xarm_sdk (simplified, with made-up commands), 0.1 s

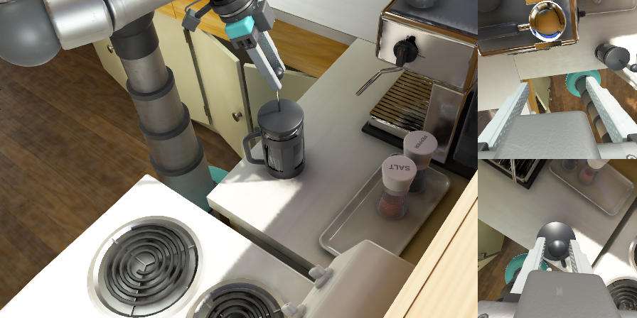R 411 14 248, 29 18 -94, 51 -86 0, 33. L 460 232 430, 0 0 -100, 0 -100 0, 80. Camera 848 -451 815, -50 39 -77, 73 67 -13
right.set_servo_cartesian([411.0, 14.0, 247.7, -179.8, -19.9, 30.3])
right.set_gripper_position(350)
left.set_servo_cartesian([459.9, 231.5, 430.5, 180.0, 0.0, 0.0])
left.set_gripper_position(850)

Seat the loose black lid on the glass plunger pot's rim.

right.set_servo_cartesian([410.8, 13.5, 250.2, -179.8, -19.9, 30.3])
right.set_gripper_position(414)
